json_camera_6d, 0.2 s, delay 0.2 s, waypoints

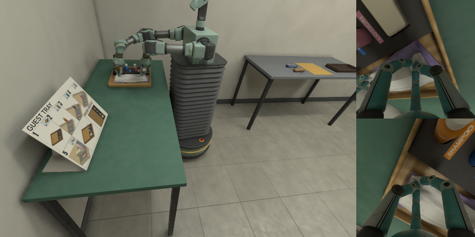R -523 -390 1463, -27 76 59, 95 12 29, 12, tips 0 4 144, 16 11 144, -16 11 145. L -310 -399 1498, -28 76 59, 95 12 29, 7, tips 0 0 145, 13 -9 146, -16 -9 144. Base. Camera 715, 7 -77 -64
{"right": {"position": [-0.523, -0.390, 1.463], "rotation": [-0.151, -0.635, 0.758, 0.950, 0.117, 0.288], "gripper": 0.012, "thumb": [0.000, 0.004, 0.144], "index": [0.016, 0.011, 0.144], "middle": [-0.016, 0.011, 0.145]}, "left": {"position": [-0.310, -0.399, 1.498], "rotation": [-0.152, -0.638, 0.755, 0.949, 0.120, 0.292], "gripper": 0.007, "thumb": [0.000, 0.000, 0.145], "index": [0.013, -0.009, 0.146], "middle": [-0.016, -0.009, 0.144]}, "base": [0.000, 0.000, 0.000]}

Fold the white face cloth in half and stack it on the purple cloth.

{"right": {"position": [-0.523, -0.390, 1.463], "rotation": [-0.148, -0.643, 0.752, 0.950, 0.120, 0.289], "gripper": 0.016, "thumb": [0.000, -0.016, 0.146], "index": [0.020, 0.012, 0.144], "middle": [-0.020, 0.012, 0.145]}, "left": {"position": [-0.310, -0.399, 1.499], "rotation": [-0.152, -0.638, 0.755, 0.949, 0.119, 0.292], "gripper": 0.016, "thumb": [0.000, 0.018, 0.146], "index": [0.018, -0.010, 0.145], "middle": [-0.021, -0.012, 0.145]}, "base": [0.000, 0.001, 0.000]}
